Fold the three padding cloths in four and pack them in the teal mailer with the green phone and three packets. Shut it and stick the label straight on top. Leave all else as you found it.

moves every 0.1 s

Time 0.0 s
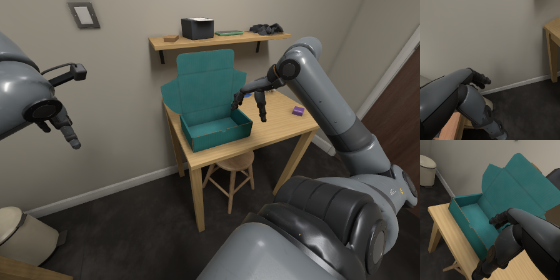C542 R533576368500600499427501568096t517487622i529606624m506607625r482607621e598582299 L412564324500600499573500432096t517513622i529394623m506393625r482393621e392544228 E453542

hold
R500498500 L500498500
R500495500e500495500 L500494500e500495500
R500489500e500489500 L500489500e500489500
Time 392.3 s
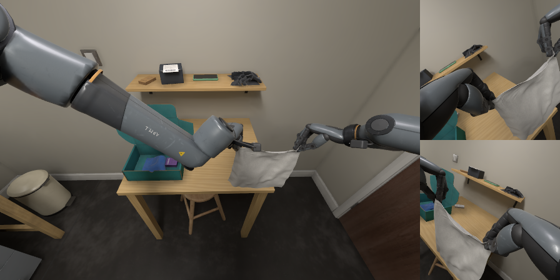C542 R578599346461592508469479593000t515542623i524549625m506551625r487548621e623529239 L523599346522596516477521405000t513457623i524451625m506448627r487453621e434508295 E500542

R500510488 L500511487
R500513487 L500513487
R500515488 L500515488
R500517490 L500517490
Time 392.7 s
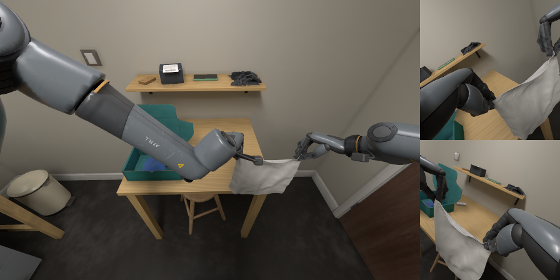C542 R578604341461592508469479593000t515542623i524549625m506551625r487548621e622526238 L523604340522596516477521405000t513457623i524451625m506448627r487453621e435511297 E500542

R500518492 L500518492e505510507
R500518495 L500518495
R500520499 L500520500
R500521502 L499522502e500522511
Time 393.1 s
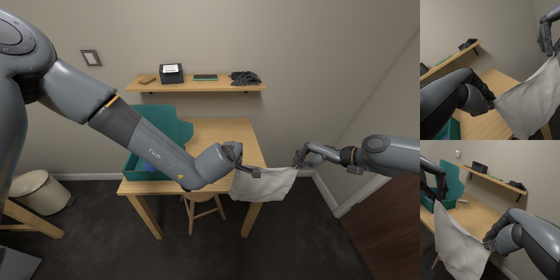C542 R578613338461592508469479593000t515542623i524549625m506551625r487548621e623529239 L523613337522596516477521405000t513457623i524451625m506448627r487453621e436516300 E500542

R500519504 L499520504e495526511
R500516505 L499516505
R500511507 L499511508
R500505510 L500505510
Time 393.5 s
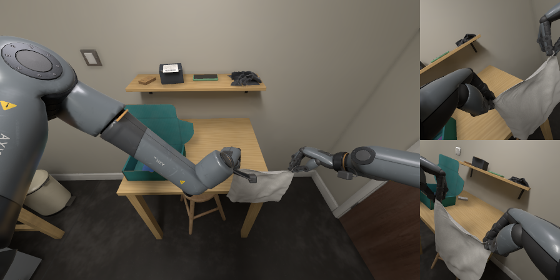C542 R578621340461592508469479593000t515542623i524549625m506551625r487548621e626537241 L523620339522596516477521405000t513457623i524451625m506448627r487453621e435525304 E500542

R500502515 L500502515
R500502519 L500501519
R500502521 L500502521e503502501
R500502521 L500502522
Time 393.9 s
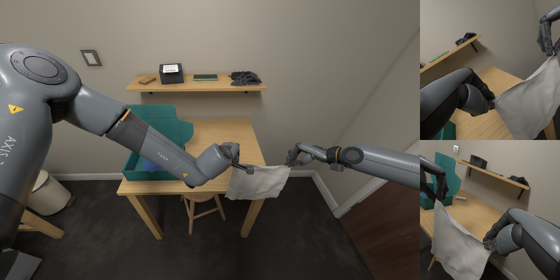C542 R577621347461592508469479593000t515542623i524549625m506551625r487548621e627545245 L523621346522596515477520405000t513457623i524451625m506448627r487453621e435526305 E500542

R500502520 L500502520
R500503518 L500503518
R500505516 L499505517
R500506516 L499506516
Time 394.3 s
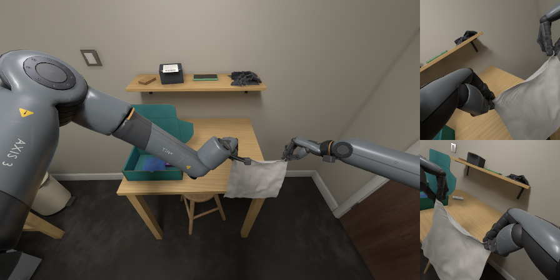C542 R577623355461592508469479593000t515542623i524549625m506551625r487548621e627553250 L523623355522596515477520405000t513457623i524451625m506448627r487453621e436529305 E500542

R500507516 L500507515e506507503
R500507516 L500508515
R500508514 L500508515
R500508514 L499508514
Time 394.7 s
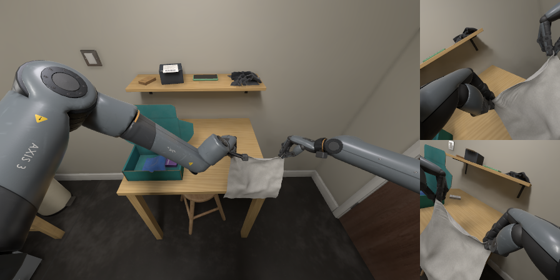C542 R577627363461592508469479593000t515542623i524549625m506551625r487548621e625560255 L523627362522596515477520405000t513457623i524451625m506448627r487453621e437533307 E500542

R500508513 L499508512
R499508512 L499508512501499500500
R500508511 L500508512
R501508511 L500508511
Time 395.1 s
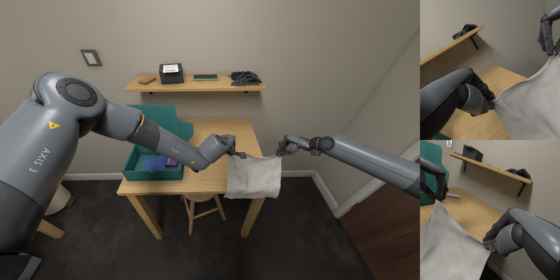C542 R577630368461592508469479593000t515542623i524549625m506551625r487548621e623566260 L523630368522596516478521405000t513457623i524451625m506448627r487453621e439537308 E500542

R500508511 L500508510e505505501
R499508510e495506510 L499509509e506506501
R500508508 L500508509e505509502
R500508508 L500508508
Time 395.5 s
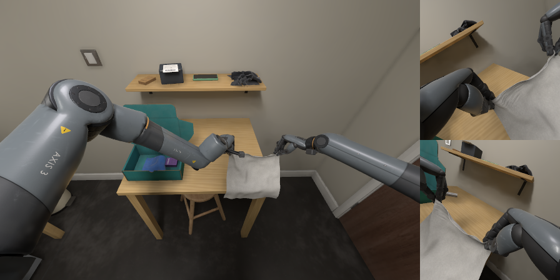C542 R577634373461592508468479593000t515542623i524549625m506551625r487548621e621569264 L523634372522596516478521405000t513457623i524451625m506448627r487453621e441541309 E500542

R500508507 L499507508
R500508507 L499508507
R500507506 L500507506
R500506506 L500507505
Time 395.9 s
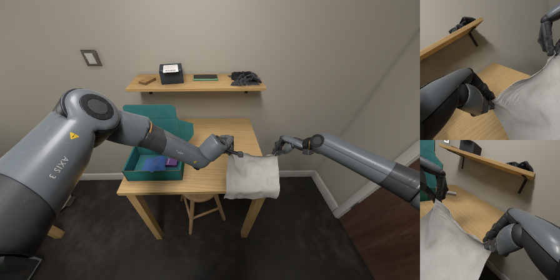C542 R577638376461592508468479593000t515542623i524549625m506551625r487548621e619573267 L523638375522596516478521405000t513457623i524451625m506448627r487453621e442545309 E500542

R500505505 L500505505
R500504504 L500504504
R500503502 L499503502
hold
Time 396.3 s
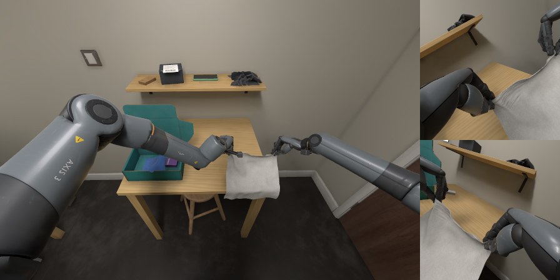C542 R577640378461592508469479593000t515542623i524549625m506551625r487548621e618574268 L523640377522596516478521405000t513457623i524451625m506448627r487453621e442547309 E500542

L500500500
hold
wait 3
R501499500
hold
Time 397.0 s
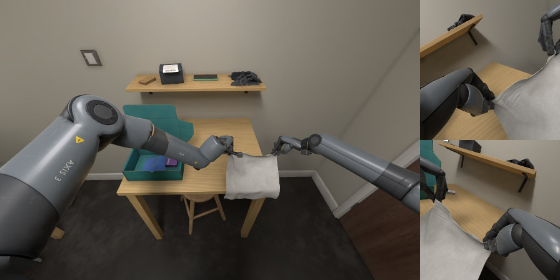C542 R578640378461592508469479593000t515542623i524549625m506551625r487548621e618574268 L523640377522596516478521405000t513457623i524451625m506448627r487453621e442547309 E500542

hold
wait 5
R499500503 L500500503
R499501505 L500500505
R500501506 L500501506
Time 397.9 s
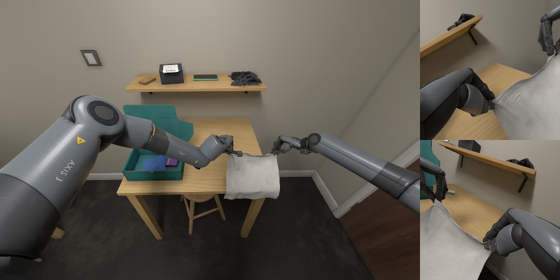C542 R577640379461592508469479593000t515542623i524549625m506551625r487548621e617575269 L523640379522596516478521405000t513457623i524451625m506448627r487453621e443548309 E500542

R500501506 L499501507
R500500507 L500500506
R500500507 L500500506
R499500506 L500501506
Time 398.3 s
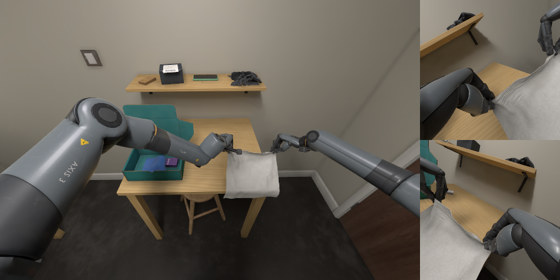C542 R577640382461592508469479593000t515542623i524549625m506551625r487548621e615576272 L523640381522596516478521405000t513457623i524451625m506448627r487453621e444549309 E500542

R500501505 L499501506
hold
R500500501
hold
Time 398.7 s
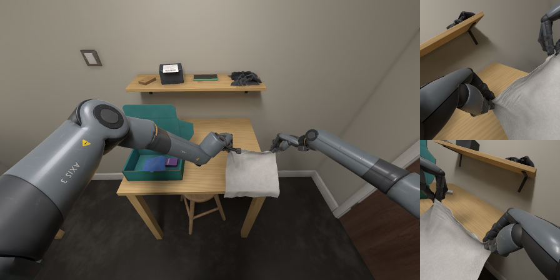C542 R578640383461592508469479593000t515542623i524549625m506551625r487548621e614577273 L523640382522596516478521405000t513457623i524451625m506448627r487453621e444550309 E500542

hold
hold
hold
hold
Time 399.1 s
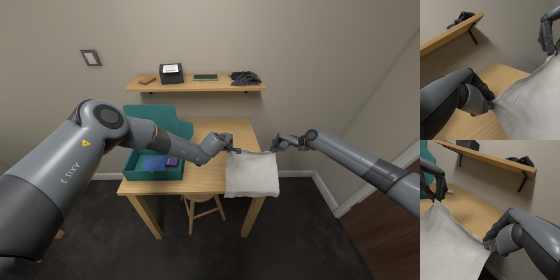C542 R577640383461592508469479593000t515542623i524549625m506551625r487548621e614577273 L523640382522596516478521405000t513457623i524451625m506448627r487453621e444550309 E500542

hold
hold
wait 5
R500500502 L500500502
R499501504 L500501505
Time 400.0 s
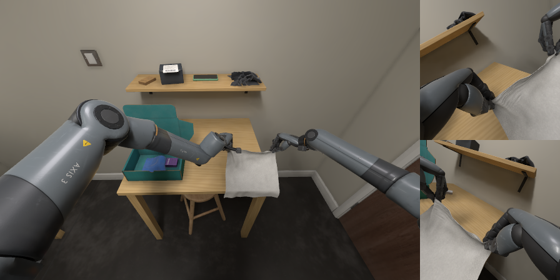C542 R578641384461592508469479593000t515542623i524549625m506551625r487548621e614577273 L523640383522596516478521405000t513457623i524451625m506448627r487453621e444550310 E500542

R499502506 L500502506
R500502508 L500503507
R500502508 L500502508
R500502507 L500502507e507501500
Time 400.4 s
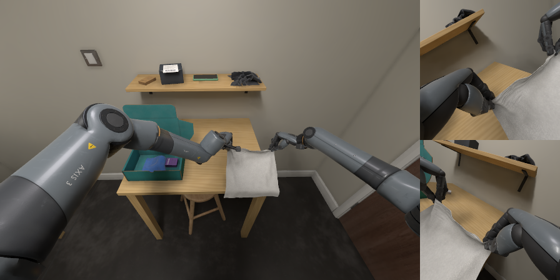C542 R577642387461592508469479593000t515542623i524549625m506551625r487548621e611579276 L523642386522596516478521405000t513457623i524451625m506448627r487453621e446552309 E500542

R500502506 L499502506e507500501
R500501505 L500501505e504502500
Le502502501
hold
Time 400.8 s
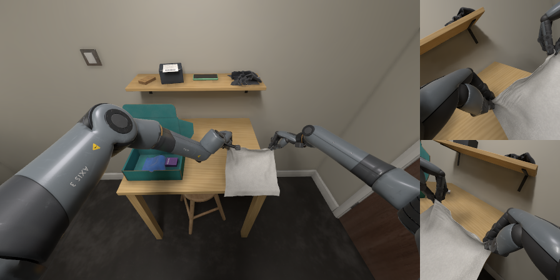C542 R577641389461592508469479593000t515542623i524549625m506551625r487548621e610579278 L523642388522596516478521405000t513457623i524451625m506448627r487453621e448552309 E500542

hold
hold
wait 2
R500501497 L500500497
R500501494 L500500494
